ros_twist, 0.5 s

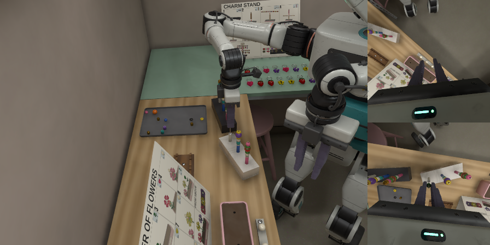R 338 -318 140, 0 0 -100, 77 64 0, 15. L 520 20 298, 0 0 -100, 0 100 0, 30. Base. Camera 1020 138 864, -53 -54 -66, -66 75 -9

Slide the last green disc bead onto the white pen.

right_twist: {linear: {x: 0.000, y: 0.000, z: -0.077}, angular: {x: 0.00, y: 0.00, z: 0.00}}
right_gripper: {position: 0.000}
left_twist: {linear: {x: 0.000, y: 0.000, z: 0.000}, angular: {x: 0.00, y: 0.00, z: 0.00}}
left_gripper: {position: 0.030}
cmd_vel: {linear: {x: 0.000, y: 0.000}, angular: {z: 0.000}}
